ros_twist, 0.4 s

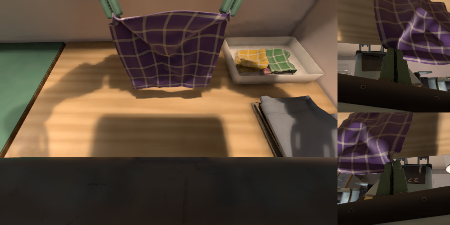R 459 -102 1117, -37 31 -87, -11 -95 -29, 2. L 460 97 1113, -38 -29 -88, 11 -96 27, 2. Base. Head 0 62. Camera 200 1 1222, 47 0 -88, 0 -100 0

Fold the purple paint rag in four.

right_twist: {linear: {x: -0.001, y: 0.000, z: 0.001}, angular: {x: 0.01, y: 0.00, z: 0.00}}
right_gripper: {position: 0.000}
left_twist: {linear: {x: -0.002, y: -0.002, z: 0.001}, angular: {x: 0.00, y: 0.00, z: 0.00}}
left_gripper: {position: 0.000}
cmd_vel: {linear: {x: 0.000, y: -0.001}, angular: {z: -0.001}}
head: {pan: 0.00, tilt: 0.00}
